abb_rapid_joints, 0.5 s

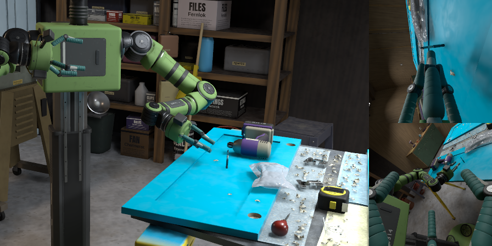R joints 38 43 -13 119 -60 67 -23, 408 -71 350, 2 99 -13, 98 -5 -20, 102. L joints 27 54 -65 129 -24 -106 37, 462 331 78, 73 60 -33, 10 -56 -82, 22. Torso joints 765. Camera 1881 -404 578, -88 40 -26, 40 91 5
T_ROB_R: MoveAbsJ [38.1,43.1,-12.9,119.0,-59.9,67.0,-23.1], vmax, fine, tool0;
T_ROB_R: g_MoveTo 101.9;
T_ROB_L: MoveAbsJ [26.9,54.0,-64.9,129.1,-24.1,-105.6,37.2], vmax, fine, tool0;
T_ROB_L: g_MoveTo 21.8;
Set_torso [765.2];

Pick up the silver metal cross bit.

T_ROB_R: g_MoveTo 102.0;
T_ROB_L: MoveAbsJ [26.9,55.2,-63.7,121.1,-22.3,-97.1,40.2], vmax, fine, tool0;
